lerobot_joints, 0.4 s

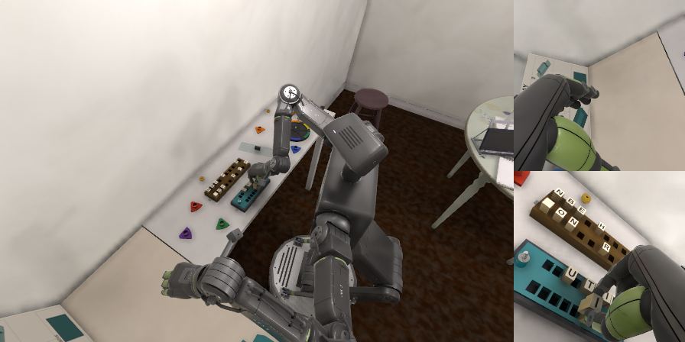R joints 113 21 -118 132 -119 85 -50, 388 -74 83, 3 -1 -100, 96 -26 3, 6, tips 15 31 124, 16 60 125, 7 45 63, -11 42 56, -22 42 51. L joints 29 110 7 94 109 -87 6, 349 491 380, 0 0 -100, -100 0 0, 96, tips 15 12 123, 21 -106 124, 4 -106 125, -13 -107 122, -28 -104 102. Torso joints 344. Base. Camera 131 643 1087, 21 -60 -77, -94 -33 0
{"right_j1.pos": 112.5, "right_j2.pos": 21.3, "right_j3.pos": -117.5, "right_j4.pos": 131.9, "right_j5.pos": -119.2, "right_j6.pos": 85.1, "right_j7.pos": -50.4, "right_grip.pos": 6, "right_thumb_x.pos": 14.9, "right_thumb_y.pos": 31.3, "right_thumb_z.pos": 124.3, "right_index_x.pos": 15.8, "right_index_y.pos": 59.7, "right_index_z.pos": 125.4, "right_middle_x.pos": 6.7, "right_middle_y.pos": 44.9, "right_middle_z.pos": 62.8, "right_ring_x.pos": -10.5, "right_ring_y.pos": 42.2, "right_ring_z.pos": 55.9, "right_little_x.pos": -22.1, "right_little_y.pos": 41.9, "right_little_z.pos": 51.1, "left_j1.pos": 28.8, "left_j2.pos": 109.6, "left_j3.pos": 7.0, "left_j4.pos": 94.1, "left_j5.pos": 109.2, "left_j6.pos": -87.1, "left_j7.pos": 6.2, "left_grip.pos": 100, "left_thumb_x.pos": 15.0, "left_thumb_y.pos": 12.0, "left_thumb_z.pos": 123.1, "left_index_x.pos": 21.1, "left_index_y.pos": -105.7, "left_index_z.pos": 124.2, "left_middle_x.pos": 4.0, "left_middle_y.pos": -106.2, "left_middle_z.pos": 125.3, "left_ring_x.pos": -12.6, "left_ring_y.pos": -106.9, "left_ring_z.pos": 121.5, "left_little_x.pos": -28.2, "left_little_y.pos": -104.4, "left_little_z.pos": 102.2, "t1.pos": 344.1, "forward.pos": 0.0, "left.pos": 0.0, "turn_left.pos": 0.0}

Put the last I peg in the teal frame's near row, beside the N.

{"right_j1.pos": 111.3, "right_j2.pos": 20.8, "right_j3.pos": -118.4, "right_j4.pos": 131.8, "right_j5.pos": -120.7, "right_j6.pos": 85.1, "right_j7.pos": -49.4, "right_grip.pos": 0, "right_thumb_x.pos": 16.9, "right_thumb_y.pos": 49.1, "right_thumb_z.pos": 118.7, "right_index_x.pos": 18.5, "right_index_y.pos": 42.9, "right_index_z.pos": 119.4, "right_middle_x.pos": 6.7, "right_middle_y.pos": 44.9, "right_middle_z.pos": 62.7, "right_ring_x.pos": -10.8, "right_ring_y.pos": 42.5, "right_ring_z.pos": 55.6, "right_little_x.pos": -21.4, "right_little_y.pos": 41.1, "right_little_z.pos": 51.3, "left_j1.pos": 28.8, "left_j2.pos": 109.6, "left_j3.pos": 7.0, "left_j4.pos": 94.1, "left_j5.pos": 109.2, "left_j6.pos": -87.1, "left_j7.pos": 6.2, "left_grip.pos": 100, "left_thumb_x.pos": 15.0, "left_thumb_y.pos": 12.0, "left_thumb_z.pos": 123.1, "left_index_x.pos": 21.1, "left_index_y.pos": -105.7, "left_index_z.pos": 124.2, "left_middle_x.pos": 4.0, "left_middle_y.pos": -106.2, "left_middle_z.pos": 125.3, "left_ring_x.pos": -12.6, "left_ring_y.pos": -106.9, "left_ring_z.pos": 121.5, "left_little_x.pos": -28.2, "left_little_y.pos": -104.4, "left_little_z.pos": 102.2, "t1.pos": 344.1, "forward.pos": -0.1, "left.pos": 0.0, "turn_left.pos": 0.0}
